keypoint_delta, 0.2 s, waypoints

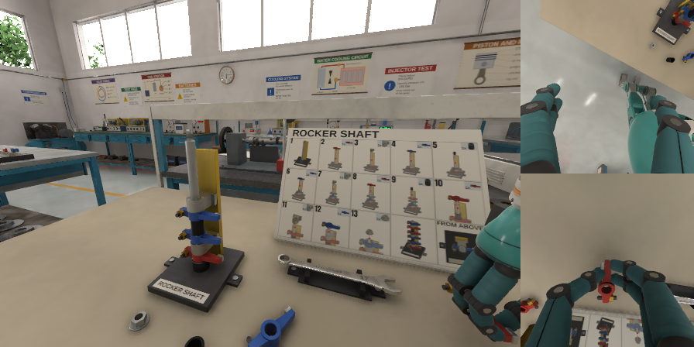R 284 231 183, 1 100 8, -100 0 10, 5, tips 0 -11 144, 12 10 146, -12 11 146. L -366 -61 102, -1 100 0, 100 1 7, 126, tips 0 75 145, 12 -74 147, -12 -74 147. Base. Head 5 15. Camera 283, 0 26 97, 100 0 0

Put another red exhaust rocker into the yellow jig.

R470470512491500500501500496t500527484i500480490m500476488 L500500500 B500500500
